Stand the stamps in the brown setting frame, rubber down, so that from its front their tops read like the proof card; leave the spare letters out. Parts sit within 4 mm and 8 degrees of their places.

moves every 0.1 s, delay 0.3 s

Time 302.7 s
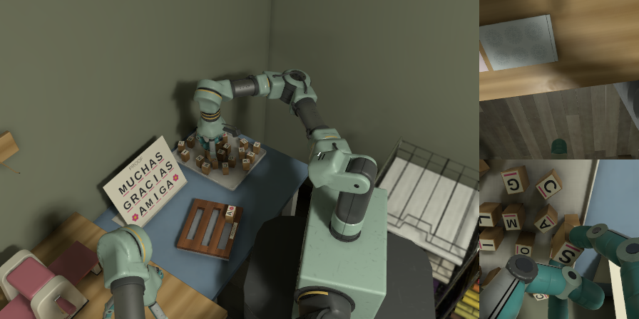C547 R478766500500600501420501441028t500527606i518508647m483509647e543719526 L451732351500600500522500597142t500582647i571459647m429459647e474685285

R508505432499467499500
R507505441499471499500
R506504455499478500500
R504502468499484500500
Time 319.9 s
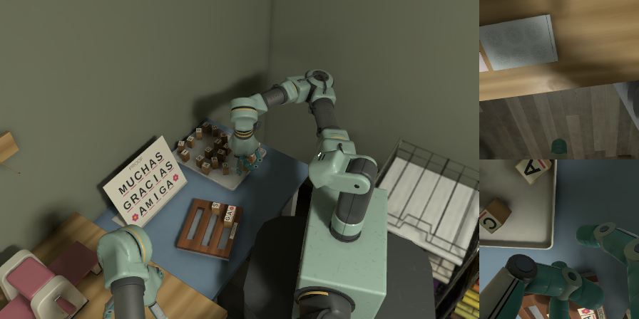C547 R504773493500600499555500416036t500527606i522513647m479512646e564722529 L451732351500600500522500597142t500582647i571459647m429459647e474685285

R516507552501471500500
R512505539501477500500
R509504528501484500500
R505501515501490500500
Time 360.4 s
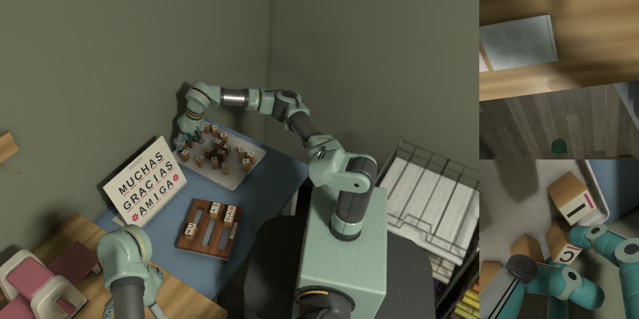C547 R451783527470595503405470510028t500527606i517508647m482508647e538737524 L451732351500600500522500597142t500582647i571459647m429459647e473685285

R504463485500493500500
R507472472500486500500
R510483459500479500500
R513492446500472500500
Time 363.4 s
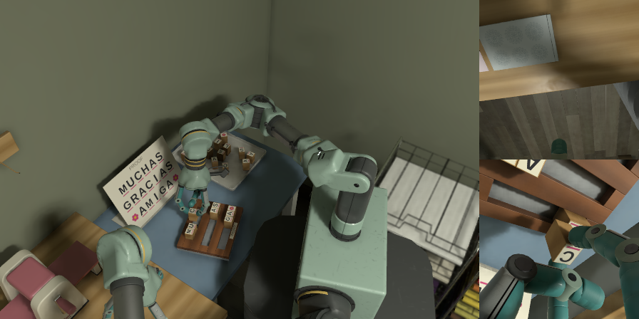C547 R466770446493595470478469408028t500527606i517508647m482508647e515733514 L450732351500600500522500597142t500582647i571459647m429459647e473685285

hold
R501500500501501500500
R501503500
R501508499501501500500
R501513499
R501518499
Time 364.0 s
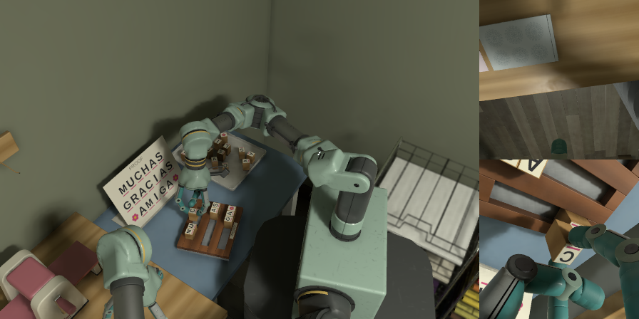C547 R466771446493595470477469408028t500527606i517508647m482508647e516733514 L450732351500600500522500597142t500582647i571459647m429459647e473685285

R501520499
R501519499
R501516498
R501512498
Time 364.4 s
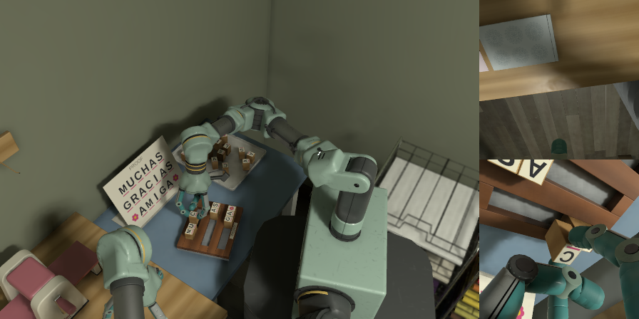C547 R466775446493595471477470407028t500527606i517508647m482508647e516736514 L450732351500600500522500597142t500582647i571459647m429459647e473685285

R501508499
hold
R501501500
R501500500
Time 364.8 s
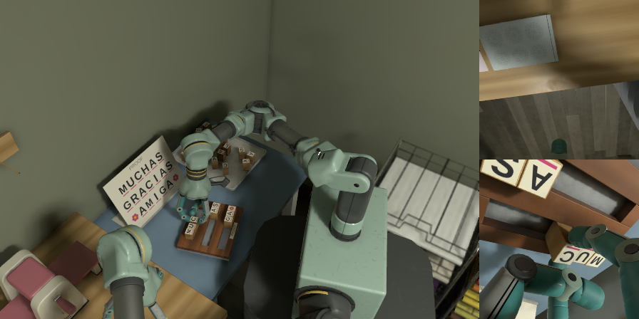C547 R466781445493595471477470408028t500527606i517508647m482508647e517739513 L450732351500600500522500597142t500582647i571459647m429459647e473685285

hold
hold
hold
Ri505503500m495503500
Ri508505500m492505500
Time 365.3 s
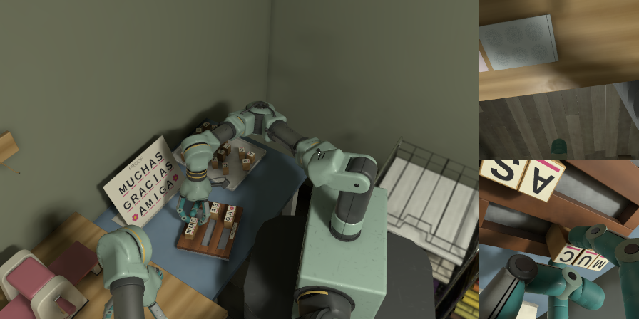C547 R466782445493595471477470408028t500527606i517508647m482508647e517740513 L450732351500600500522500597142t500582647i571459647m429459647e473685285

Ri510506500m490506500
Ri506503500m495503500
Ri499500500m501500500
Ri496499500m504499500
Rm504499500
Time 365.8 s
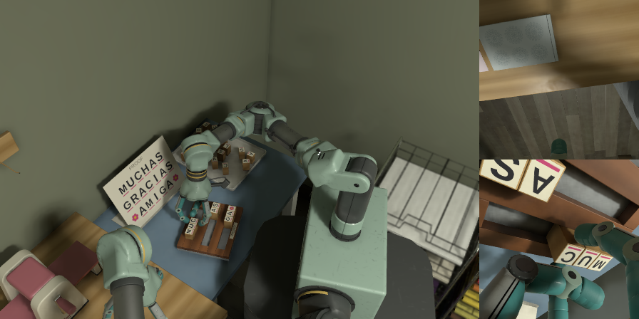C547 R466782445493595471477470408038t500527606i524512647m476512647e517740513 L450732351500600500522500597142t500582647i571459647m429459647e473685285

Ri497500500
hold
hold
hold
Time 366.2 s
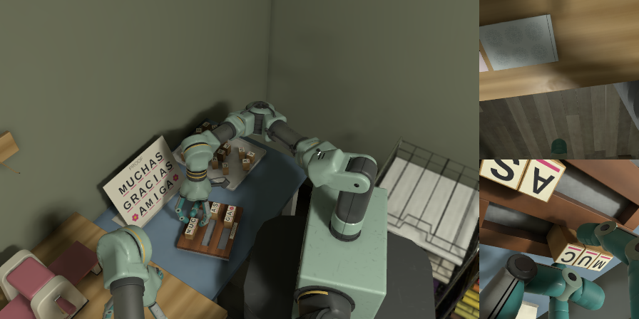C547 R466782445493595471477470408037t500527606i523512647m477512647e517740513 L450732351500600500522500597142t500582647i571459647m429459647e473685285

hold
R501493499
R501487500
R501480505501497500500
R502477513502494500500
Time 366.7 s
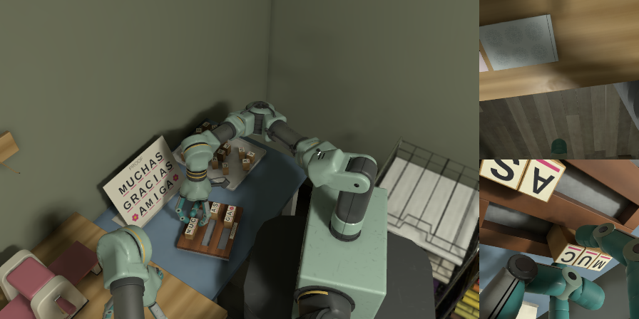C547 R466782445493595471477470408035t500527606i521513647m478512647e517740513 L450732351500600500522500597142t500582647i571459647m429459647e473685285

R502480528505487499500
R502486543507480499500
R499492557509472499500
R496495567511467500500
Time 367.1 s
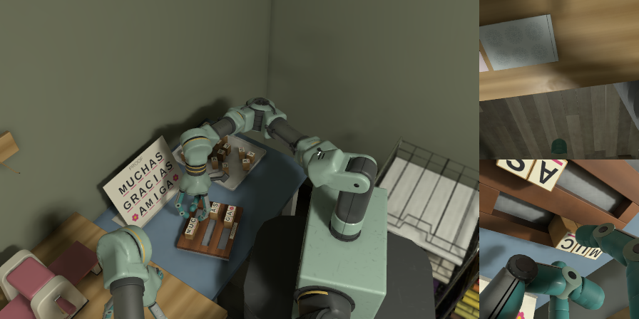C547 R466776448494596472480471406035t500527606i521513647m478512647e517737514 L450732351500600500522500597142t500582647i571459647m429459647e473685285

R493496572512464502500
R490497575512462503500
R486498576512462504500
R483500575512462505500
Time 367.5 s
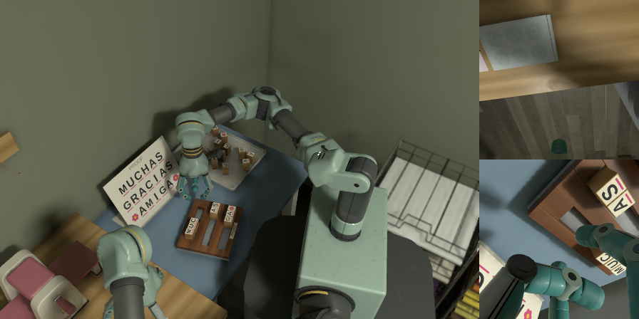C547 R466774466502598481510481402035t500527606i521513647m478512647e521728517 L450732351500600500522500597142t500582647i571459647m429459647e473685285

R480502573512463507500
R477504570511464507500
R477505563509467507500
R477505555508471507500
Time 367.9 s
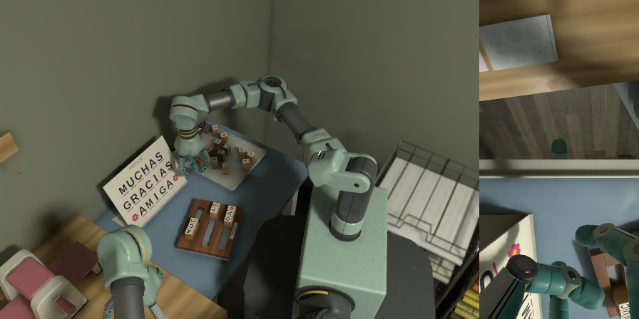C547 R461774491503600495550494414035t500527606i521513647m478512647e525720520 L450732351500600500522500597142t500582647i571459647m429459647e473685285

R480504542506478506500
R484503529504484505500
R490502516
hold
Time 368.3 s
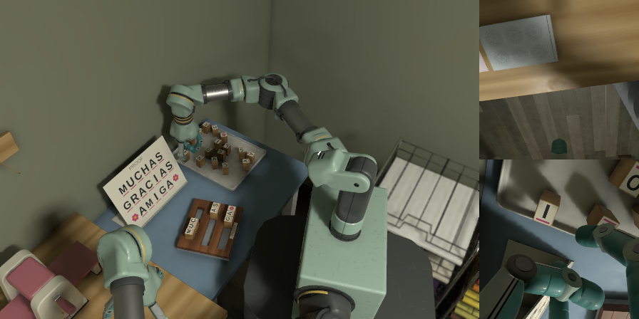C547 R453776512495600504577506437035t500527606i521513647m478512647e526718520 L450732351500600500522500597142t500582647i571459647m429459647e473685285

hold
hold
hold
hold
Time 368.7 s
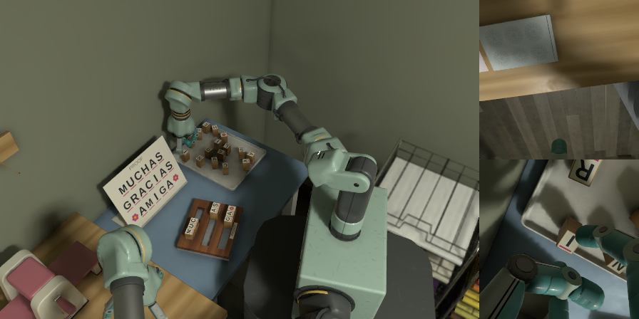C547 R450777518492600505583510446035t500527606i521513647m478512647e525719520 L450732351500600500522500597142t500582647i571459647m429459647e473685285

hold
R501498499
R501498498
hold
hold
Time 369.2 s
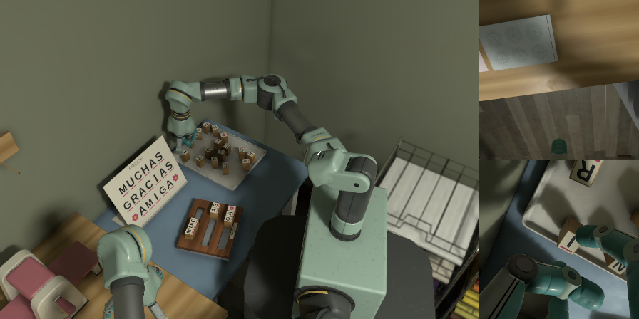C547 R450777518492599506583510446035t500527606i521513647m478512647e525719520 L450732351500600500522500597142t500582647i571459647m429459647e473685285

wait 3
R501503499
R501508499
R501512499
R501513500
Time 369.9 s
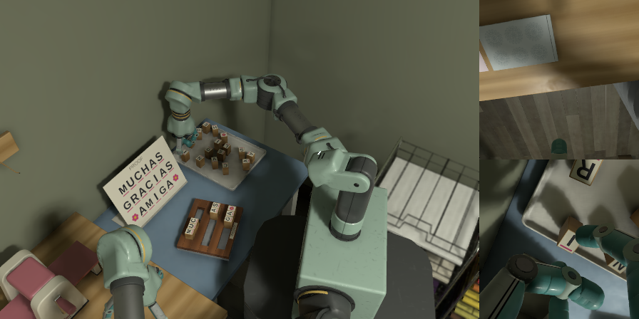C547 R449777518491599506583510446035t500527606i521513647m478512647e525719520 L450732351500600500522500597142t500582647i571459647m429459647e473685285

R501510500
R501508500
R501504499
hold
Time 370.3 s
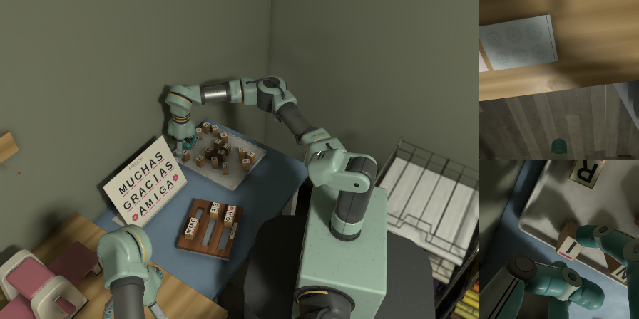C547 R449781518492599506583510446035t500527606i521513647m478512647e525721520 L450732351500600500522500597142t500582647i571459647m429459647e473685285

hold
hold
Ri495497500m505497500
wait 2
Ri497498499m504499499
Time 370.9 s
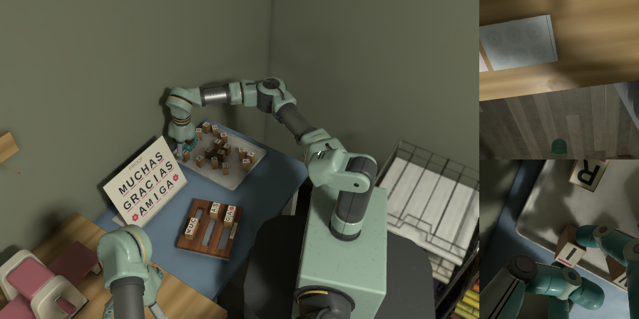C547 R449783518491599506583510446035t500527606i521513647m478512647e525722520 L451732351500600500522500597142t500582647i571459647m429459647e473685285

Ri495498498m506499498
Ri493497497m508499497
Ri492497497m510499497
Ri491498496m511499496
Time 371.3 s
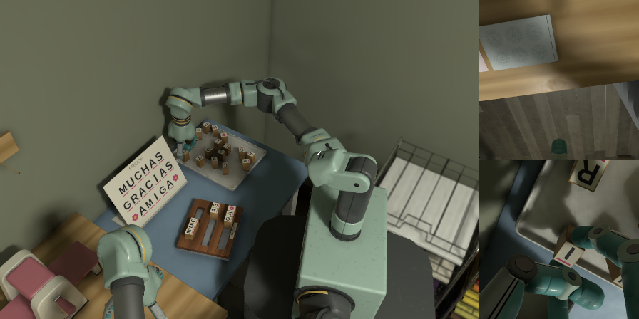C547 R449783518491599506583510446030t500527606i519510647m481510647e525722520 L451732351500600500522500597142t500582647i571459647m429459647e473685285

Ri489499496m512499496
hold
hold
R501492499
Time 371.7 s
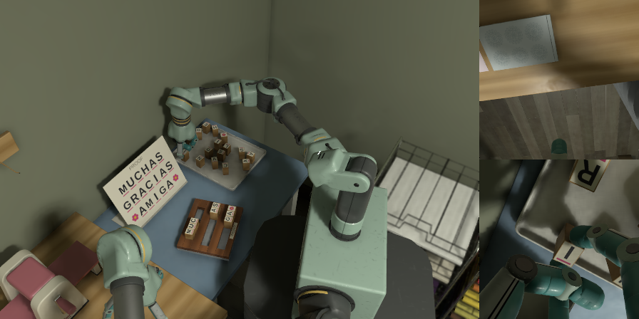C547 R449783518491599506583510446029t500527606i518509647m483510647e525722520 L450732351500600500522500597142t500582647i571459647m429459647e473685285

R501484499
R501473499
R502465498500499500500
R503462493500495500500
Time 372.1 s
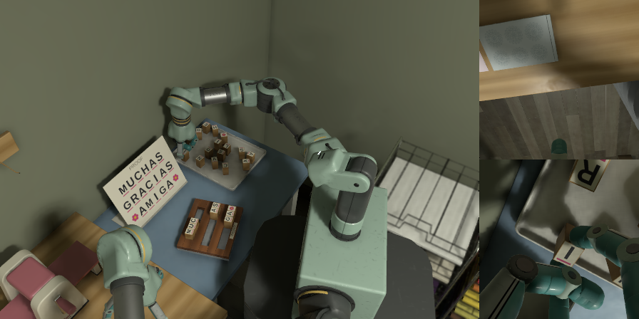C547 R449782518492599506583510446029t500527606i518509647m483510647e525722520 L450732351500600500522500597142t500582647i571459647m429459647e473685285

R506463485500489500500
R511473470500478500500
R517483455500467500500
R522492441500456500500
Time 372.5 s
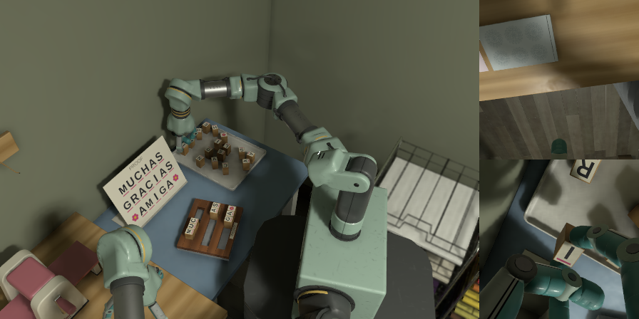C547 R450773518491599506584510447029t500527606i518509647m483510647e525717520 L451732351500600500522500597142t500582647i571459647m429459647e473685285

R526496432500449500500
R529498426500445500500
R531498423500443500500
R533500422500442499500
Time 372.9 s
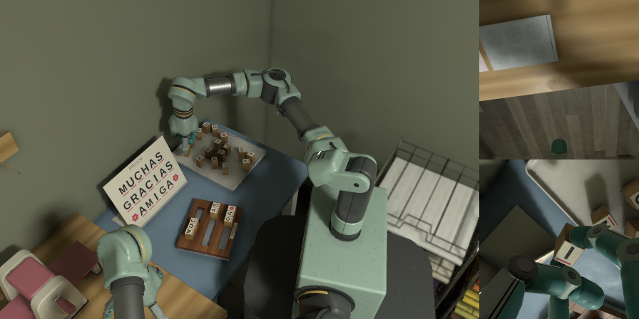C547 R454766505490599503596511476029t500527606i518509647m483510647e528713521 L451732351500600500522500597142t500582647i571459647m429459647e473685285

R533501422499442499500
R533503425499444499500
R532504429499446499500
R530505436499451500500
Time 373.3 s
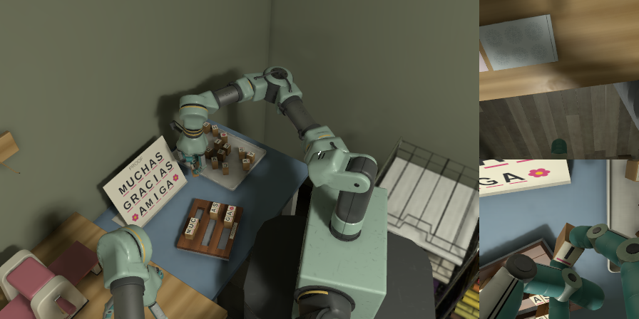C547 R463766481490599497592510538029t500527606i518509647m483510647e528712520 L451732351500600500522500597142t500582647i571459647m429459647e473685285

R526505444499457500500
R520504457499467500500
R514503470499477500500
R509501483499487499500
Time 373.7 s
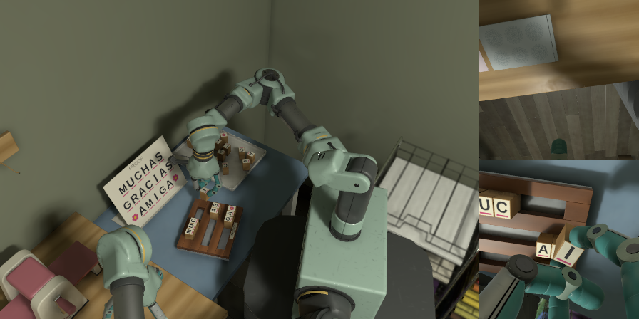C547 R473768457494600492553510584029t500527606i518509647m483510647e521711516 L450732351500600500522500597142t500582647i571459647m429459647e473685285

hold
hold
hold
hold
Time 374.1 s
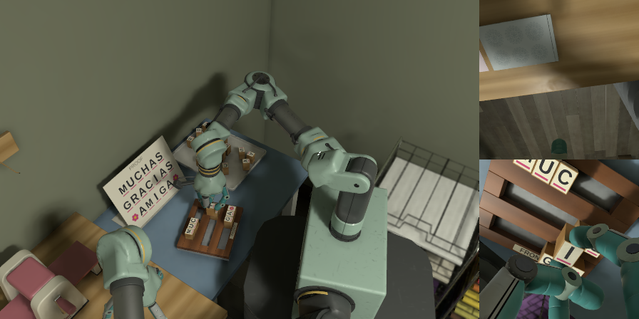C547 R479769445497599490525510596029t500527606i518509647m483510647e515711513 L450732350500600500522500597142t500582647i571459647m429459647e473685285

hold
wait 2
R501499501
hold
hold
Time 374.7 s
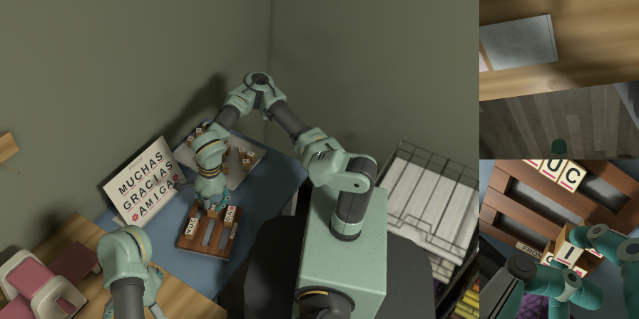C547 R479769445498599490523511597029t500527606i518509647m483510647e514711512 L450732351500600500522500597142t500582647i571459647m429459647e473685285

hold
R500501499501503500500e497497497
R500504498502506499500
R500509498
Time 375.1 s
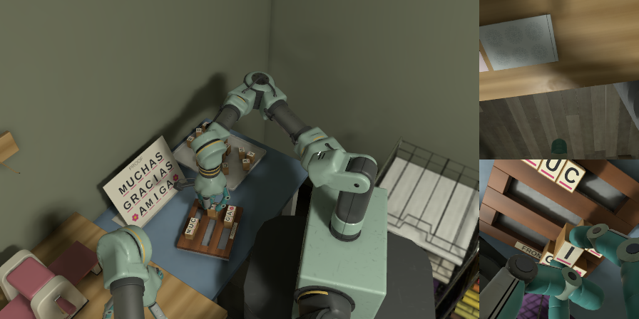C547 R479769445498599490523511597029t500527606i518509647m483510647e514711512 L450732351500600500522500597142t500582647i571459647m429459647e473685285

R500513499501503499500
R501518500
R502521501
R502520502
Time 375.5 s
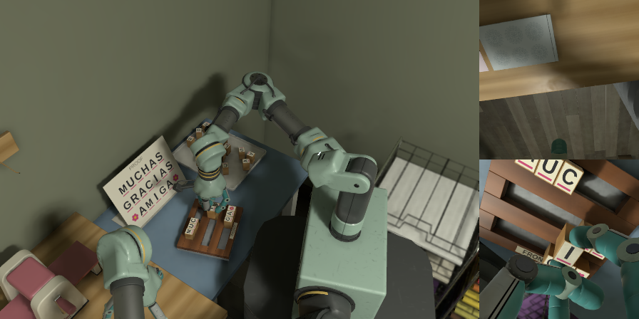C547 R479771445499600491528509596029t500527606i518509647m483510647e513711511 L450732351500600500522500597142t500582647i571459647m429459647e473685285

R502516502
R502512502
R501508501
R501504501
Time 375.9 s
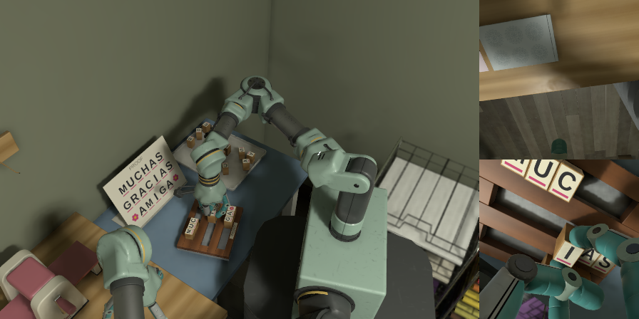C547 R479778445499600491528509596029t500527606i518509647m483510647e513715512 L450732351500600500522500597142t500582647i571459647m429459647e473685285

hold
hold
hold
Ri506503500m495503500
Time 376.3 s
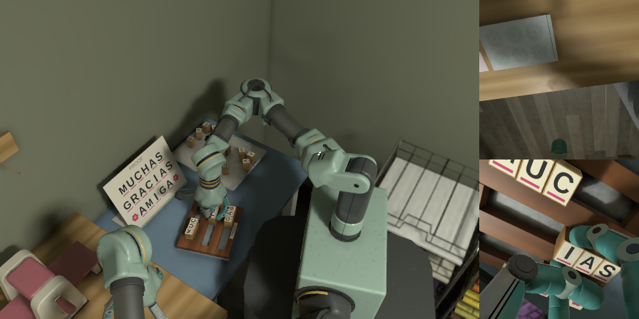C547 R479781446499600491528509596029t500527606i518509647m483510647e513717512 L450732351500600500522500597142t500582647i571459647m429459647e473685285

Ri509505500m492505500
Ri510506499m490506499
Ri505503500m494503500
Ri498500500m501500500
Ri495498501m505497501
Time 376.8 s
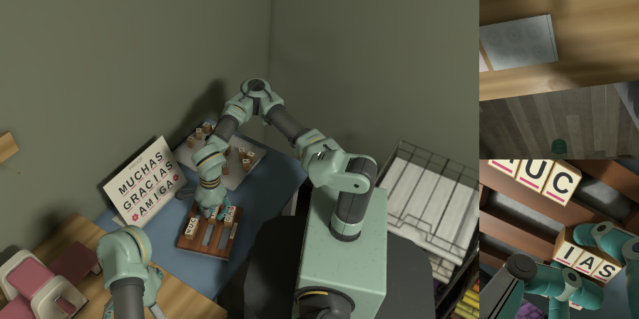C547 R479781446499600491528509596036t500527606i523511647m478512647e513717512 L450732351500600500522500597142t500582647i571459647m429459647e473685285

Rm507496501
Ri497499500m503498500
hold
Rm498501499
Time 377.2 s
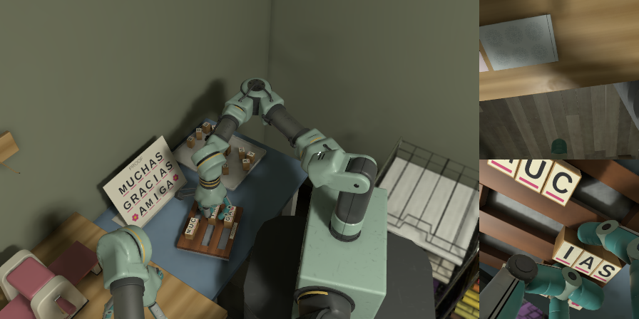C547 R479781446499600491528509596037t500527606i524512647m478513647e513717512 L450732351500600500522500597142t500582647i571459647m429459647e473685285

Rm498501500
hold
hold
R501493500
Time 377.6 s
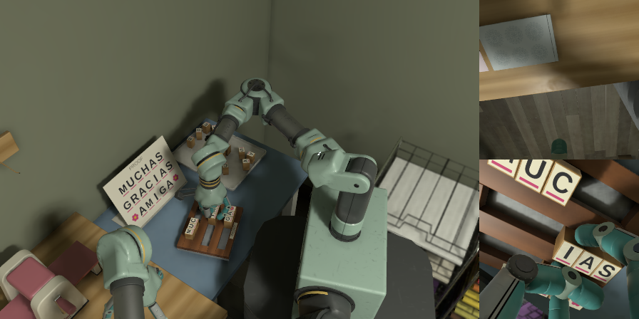C547 R479781446499600491528509596035t500527606i522512647m479512646e513717512 L450732351500600500522500597142t500582647i571459647m429459647e473685285

R501487500500501500500
R501480505500504500500
R502477512500507500500
R504480525501515500500
R506487538502523499500
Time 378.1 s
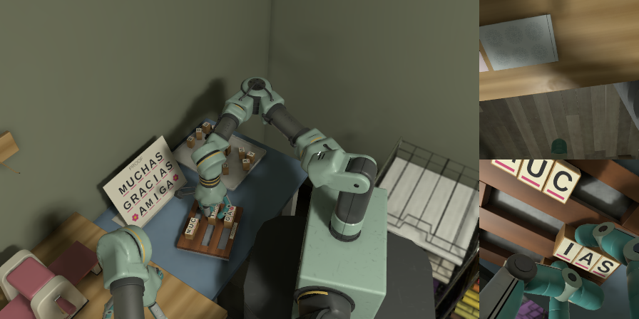C547 R479779446499600491529509595035t500527606i522512647m479512647e513716512 L450732351500600500522500597142t500582647i571459647m429459647e473685285

R507493552503531499500
R507497561503537499500
R508500567503540499500
R509502570503542498500
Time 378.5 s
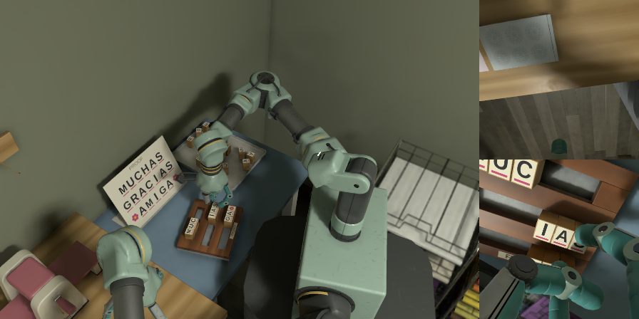C547 R480773454498600493545507589035t500527606i522512647m479512647e519713516 L450732350500600500522500597142t500582647i571459647m429459647e473685285

R510504569503541498500
R509505567503539498500
R509506560502535498500
R508507553502531498500
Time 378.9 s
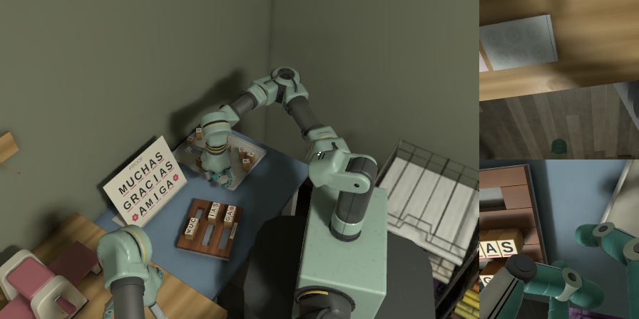C547 R482774476497600497580504560035t500527606i522512647m479512647e535715523 L451732351500600500522500597142t500582647i571459647m429459647e473685285

R506506540501524498500
R505504529501517498500
R503502516501510499500
hold
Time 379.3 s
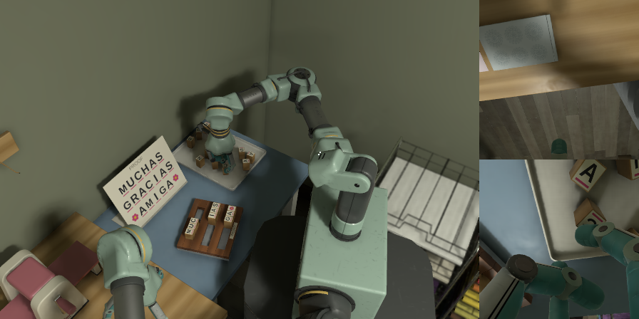C547 R485776496499600499597501525035t500527606i522512647m479512647e548718527 L451732351500600500522500597142t500582647i571459647m429459647e473685285

hold
hold
hold
hold
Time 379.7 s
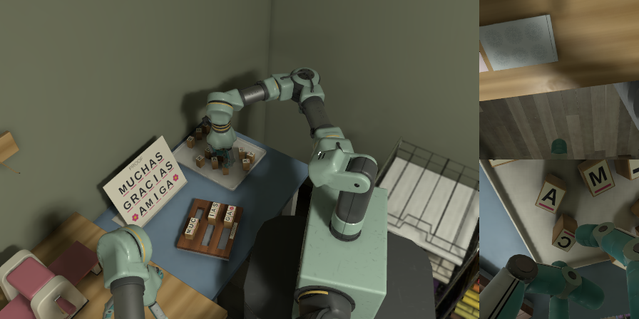C547 R485777502500600500599500513035t500527606i522512647m479512647e551719528 L450732351500600500522500597142t500582647i571459647m429459647e473685285

hold
R501498498
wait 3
R499503498
R498508498500501500500
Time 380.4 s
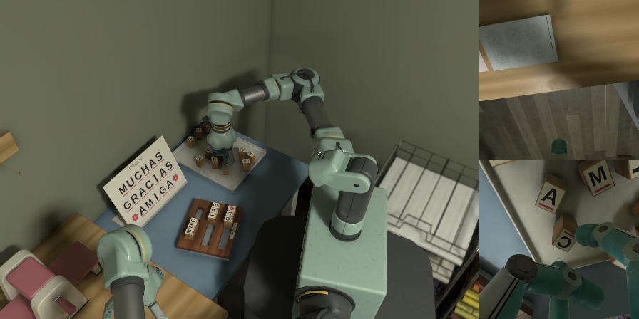C547 R486777502500600500599500513035t500527606i522512647m479512647e551719528 L451732351500600500522500597142t500582647i571459647m429459647e473685285

R498512498
R499512499
R500511499
R501508500
R501505500
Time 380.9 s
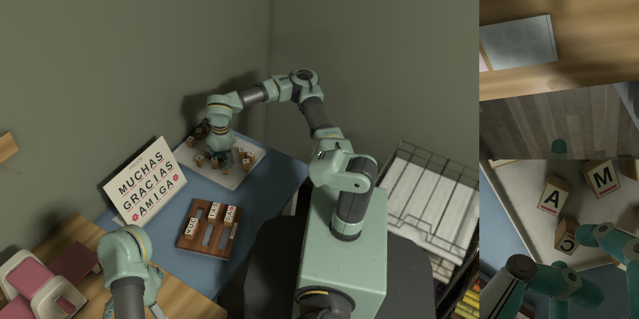C547 R485779501500600500599500513035t500527606i522512647m479512647e550720528 L451732351500600500522500597142t500582647i571459647m429459647e473685285

hold
hold
hold
R501498499
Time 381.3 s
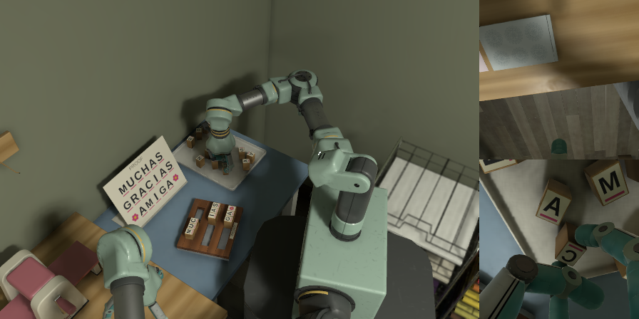C547 R485783501500600500599500512035t500527606i522512647m479512647e550721528 L451732351500600500522500597142t500582647i571459647m429459647e473685285

hold
Ri495498500m505497500
hold
hold
Ri496498499m503498499
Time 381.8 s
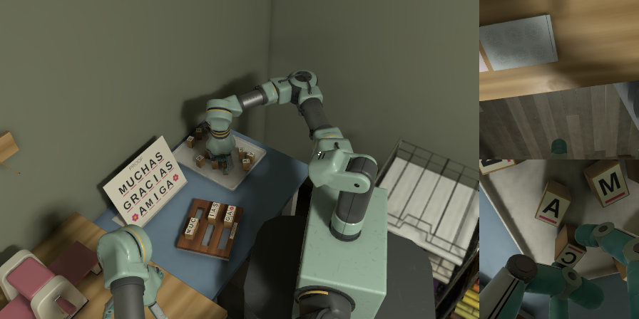C547 R485783501500600500599500512035t500527606i522512647m479512647e550721528 L451732351500600500522500597142t500582647i571459647m429459647e473685285

Ri494497499m505498499
Ri492497498m507498498
Ri491497497m509498497
Ri490498496m510499496
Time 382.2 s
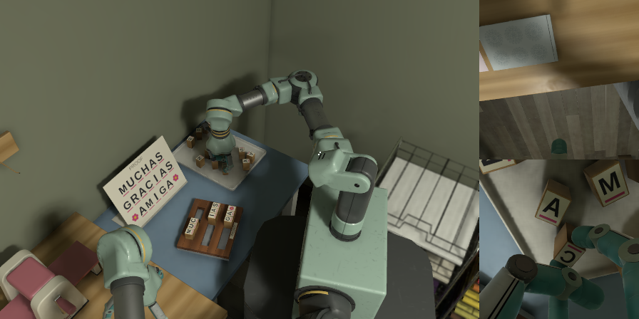C547 R485783501500600500599500512031t500527606i519510647m481510647e550721528 L451732351500600500522500597142t500582647i571459647m429459647e473685285

Ri489499496m511499496
hold
hold
R501492499
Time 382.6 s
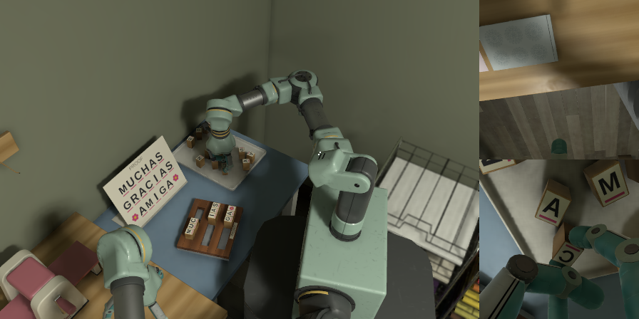C547 R485783501500600500599500512029t500527606i518508647m482509647e550721528 L451732351500600500522500597142t500582647i571459647m429459647e473685285

R501484499
R500472499
R501464498
R500461494500505500500e495484498
R499464488500511500500e491484497
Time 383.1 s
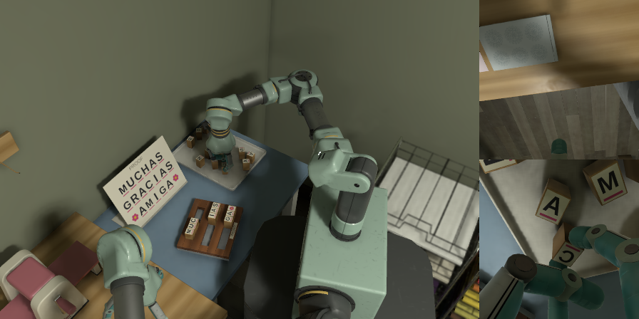C547 R485781501500600500599500512029t500527606i517509647m482509647e550720528 L450732351500600500522500597142t500582647i571459647m429459647e473685285

R497474477500522500500e485488496
R495484467500533500500
R494492456500543500500
R494496449500551500500
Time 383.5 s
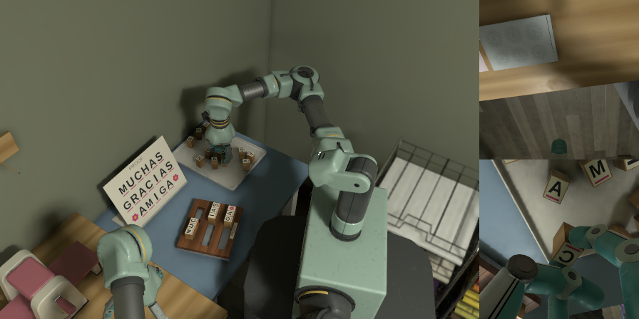C547 R484770500500600500600500508029t500527606i517509647m482509647e549716527 L451732351500600500522500597142t500582647i571459647m429459647e473685285

R494498444500556499500
R495499441500558500500
R495500440500559500500
R496501439500559500500
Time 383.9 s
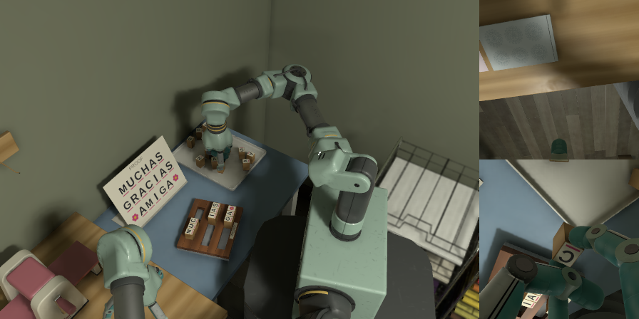C547 R482766488500600500594500466028t500527606i517509647m482509647e541715525 L450732351500600500522500597142t500582647i571459647m429459647e473685285

R496502441499558500500
R497504442499556500500
R498505448499550500500
R499505454500544500500
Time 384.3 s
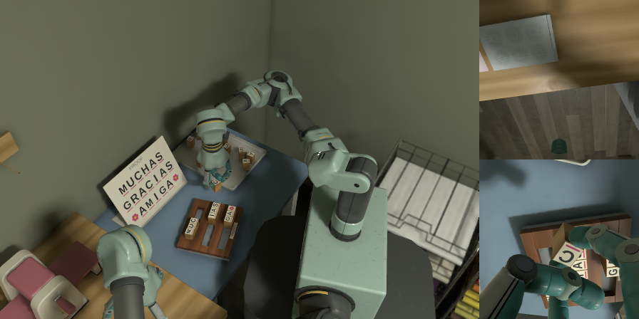C547 R480767469500600501554501416029t500527606i517509647m482509647e526717520 L450732351500600500522500597142t500582647i571459647m429459647e473685285

R499504464500534500500
R500503474500524500500
R500501485499514500500
R501500493499507500500
